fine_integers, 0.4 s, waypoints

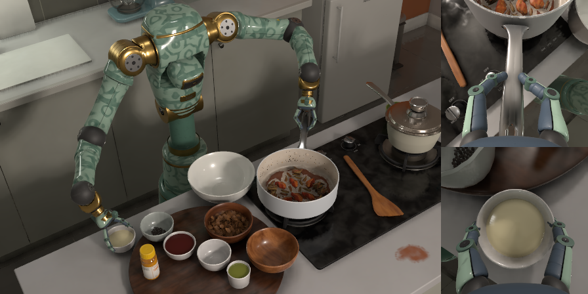R 385 -405 27, 48 32 -82, 56 -83 0, 80, tips 0 -46 97, 0 45 97. L 380 253 133, 41 -40 -82, -69 -72 0, 12, tips 0 10 95, 0 -13 96. Camera 1507 -685 1236, -68 38 -63, 52 85 -5
38474,-40482,2749,-27178,-8256,-8546,7964,0,-4601,9697,0,4452,9714,37968,25274,13286,25927,-10478,8211,1187,0,956,9519,0,-1321,9591

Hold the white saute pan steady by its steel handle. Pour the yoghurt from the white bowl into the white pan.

38566,-40230,5651,-27099,-8376,-8608,6397,0,-991,9807,0,-546,9115,37960,25248,13172,25926,-10479,8188,0,0,-849,8424,0,1471,7887
